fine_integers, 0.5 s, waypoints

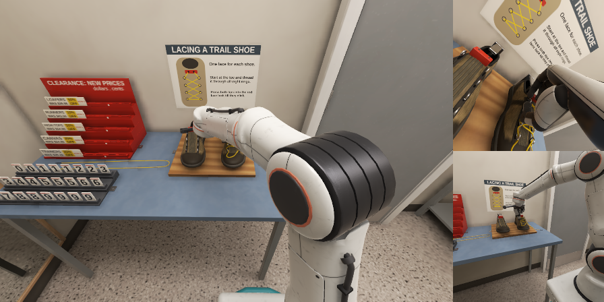R 732 168 118, 34 -26 -91, 92 -9 37, 4, tips 24 48 155, 25 85 157, 9 61 106, -14 57 94, -30 55 84. Base. Camera 27 159 587, 78 1 -63, 2 -100 0
73222,16770,11754,20490,17720,1214,375,2437,4818,15471,2533,8516,15670,914,6131,10557,-1401,5684,9405,-3012,5534,8446,0,0,0

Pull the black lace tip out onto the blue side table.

73743,16618,11182,20505,17726,1152,352,2419,4754,15434,2534,8447,15640,907,6149,10587,-1405,5686,9328,-2989,5555,8380,-2,6,1
